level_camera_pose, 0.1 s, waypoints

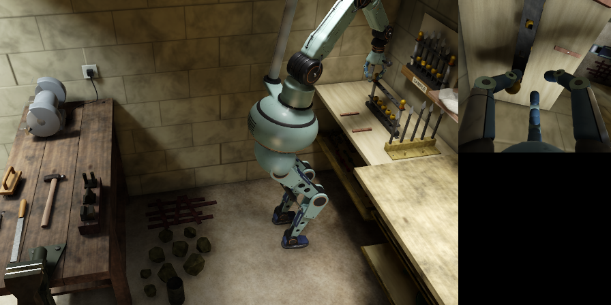R 748 1074 2000, 0 100 0, -100 0 1, 42, tips 0 -32 148, 24 13 146, -23 14 146. Base. Camera 1963, 0 62 79, 100 0 0
R687769750500600500400500501042t500500500i500500500m500500500 B500500500

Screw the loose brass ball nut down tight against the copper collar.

R684769752500600500400500506037t500508498 B500501500
